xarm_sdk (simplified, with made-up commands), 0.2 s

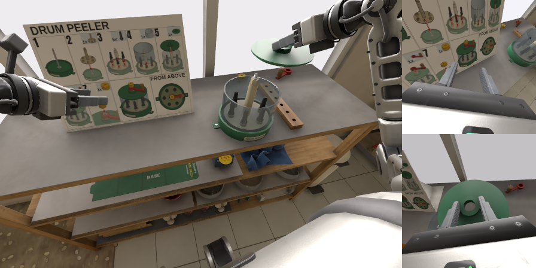R 471 -424 227, 80 6 -60, 8 -100 0, 44. L 533 83 156, 52 -63 -57, -77 -64 0, 52. Base. Head -23 49. Camera 112 -30 416, 60 -25 -76, -39 -92 0
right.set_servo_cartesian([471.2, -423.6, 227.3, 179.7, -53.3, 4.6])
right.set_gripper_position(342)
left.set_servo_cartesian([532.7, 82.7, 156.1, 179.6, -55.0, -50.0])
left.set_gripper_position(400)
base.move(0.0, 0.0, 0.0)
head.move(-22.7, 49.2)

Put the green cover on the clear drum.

right.set_servo_cartesian([453.4, -372.5, 242.4, 180.2, -53.5, 9.2])
right.set_gripper_position(266)
left.set_servo_cartesian([532.6, 82.8, 156.1, 179.6, -55.0, -49.9])
